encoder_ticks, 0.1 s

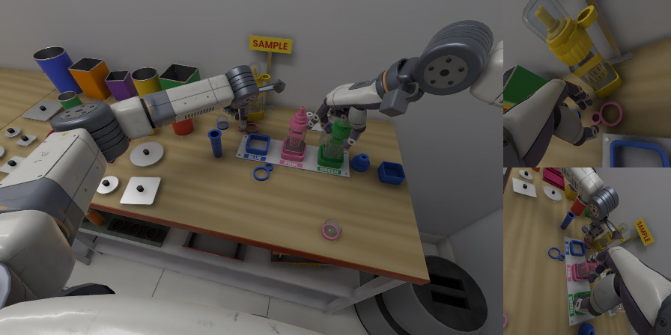R joints 103 45 -95 111 95 -54 9, 510 -71 193, 0 0 -100, 52 85 0, 56, tips 15 12 124, 21 103 125, 2 63 125, -10 40 66, -21 39 60. L joints 72 30 -78 81 38 -82 79, 685 184 37, 0 0 -100, -89 -45 0, 37, tips 15 -21 124, 23 -73 126, 6 -73 125, -10 -40 66, -22 -39 60. Torso joints 646. Base. Camera 123 17 531, 60 14 -79, 23 -97 0
3217,2561,968,3311,3124,1434,2146,56,15,12,124,21,103,125,2,63,125,-10,40,66,-21,39,60,2868,2389,1160,2966,2481,1115,2941,37,15,-21,124,23,-73,126,6,-73,125,-10,-40,66,-22,-39,60,646,0,0,2048

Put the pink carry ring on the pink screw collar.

3217,2560,968,3310,3124,1433,2147,56,15,13,124,22,104,125,2,63,126,-10,40,65,-22,39,59,2860,2387,1158,2957,2475,1125,2942,31,15,-25,124,23,-68,126,6,-68,125,-10,-40,66,-21,-39,60,646,0,0,2048
